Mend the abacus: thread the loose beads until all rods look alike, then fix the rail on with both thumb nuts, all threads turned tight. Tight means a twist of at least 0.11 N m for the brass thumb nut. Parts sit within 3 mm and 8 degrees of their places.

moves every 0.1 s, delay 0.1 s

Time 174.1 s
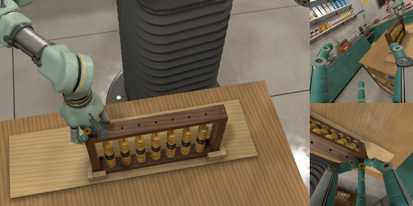C558 R466744375500600501400500498014t500485645i514507645m487507646e417686426 L633723439451507413413504549142t500582647i571459647m429459647e635774525

R500497502500569500500
R500498501500569500500
R500498501500569500500e503503497
R500498501500569500500
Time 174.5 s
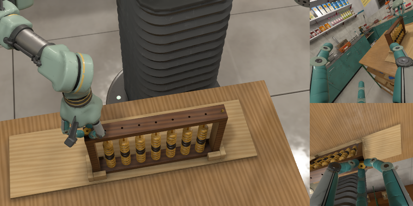C558 R466744375500600500428500570014t500485645i514507645m487507646e417688426 L633723439451507413413504549142t500582647i571459647m429459647e635774525

R500497502500568500500
R500497502500568500500
R500497502500569500500
R500497501500569500500
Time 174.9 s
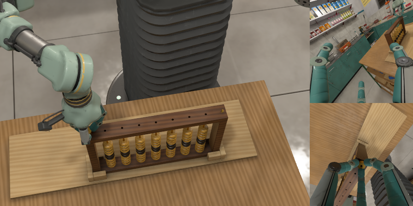C558 R466744375500600500509500600014t500485645i514507645m487507646e417691426 L633723439451507413413504549142t500582647i571459647m429459647e635774525

R500497501500569500500
R500497501500569500500
R501497501500569500500
R501497501500569500500
